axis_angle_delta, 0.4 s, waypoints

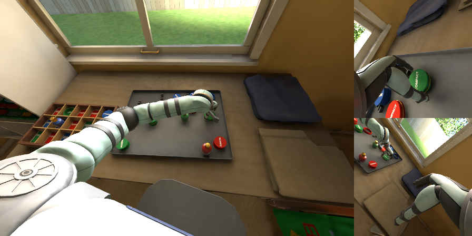R 298 -365 341, -1 0 -100, 92 39 -1, 81, tips 13 -10 103, 18 89 104, 3 90 105. L 548 5 25, 0 0 -100, -93 38 0, 47, tips 13 1 105, 13 -80 105, 5 -36 62. Camera 158 24 549, 51 22 -83, 32 -95 -6

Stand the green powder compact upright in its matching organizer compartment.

right position: 0.0 0.0 0.0; rotation: -0.11 0.08 -0.99 0.2
left position: 0.0 0.0 -0.6; rotation: 0.53 -0.04 0.85 0.1; gripper: 4.6; thumb: 0.0 -0.2 0.0; index: 0.0 0.1 0.0; middle: 0.0 0.0 0.0
